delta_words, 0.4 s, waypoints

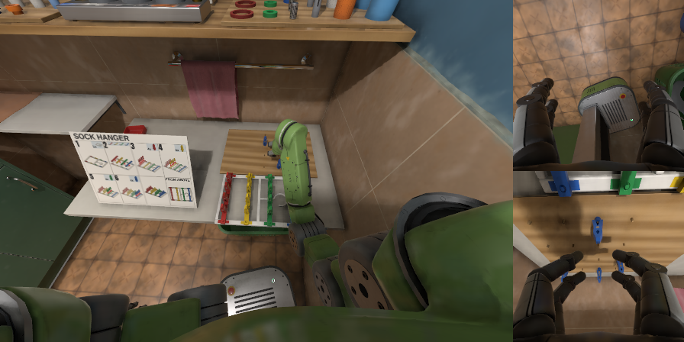R 107 558 502, 3 85 52, -100 0 5, 41, tips 19 -29 146, 18 28 146, -18 29 146, -18 -29 146. L -441 787 -111, 0 100 0, 23 0 97, 126, tips 18 74 147, 18 -74 147, -18 -74 147, -18 74 147. Base. Head -12 54. Camera 1471, 0 81 58, 100 0 0

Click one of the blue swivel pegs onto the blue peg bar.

R right 1 down 37 near 1 cw 1 close 15t500509500i500490500m500490500r500509500 L left 1 near 1 tipaway 0
